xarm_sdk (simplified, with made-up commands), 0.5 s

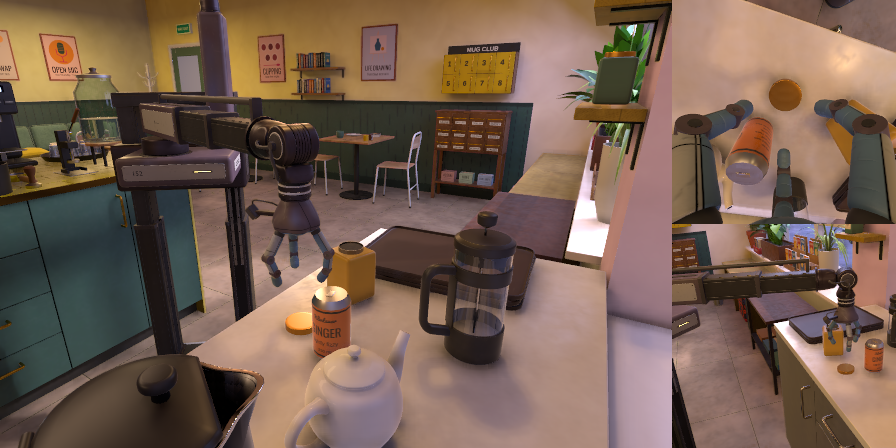R 719 410 123, 0 0 -100, -59 81 0, 78, tips 0 -47 146, 41 23 146, -41 23 146. Camera 1428 404 464, -94 11 -33, 12 99 -1
arm.set_servo_cartesian([718.6, 409.5, 122.8, -179.8, -0.1, -144.0])
arm.set_gripper_position(467)
arm.move_thumb(0.0, -47.4, 146.3)
arm.move_index(40.8, 23.2, 146.4)
arm.move_middle(-40.8, 23.2, 146.4)

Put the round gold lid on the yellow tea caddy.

arm.set_servo_cartesian([718.5, 409.2, 66.1, -179.8, -0.1, -144.0])
arm.set_gripper_position(471)
arm.move_thumb(0.0, -47.6, 146.4)
arm.move_index(41.2, 23.3, 146.4)
arm.move_middle(-41.2, 23.3, 146.4)
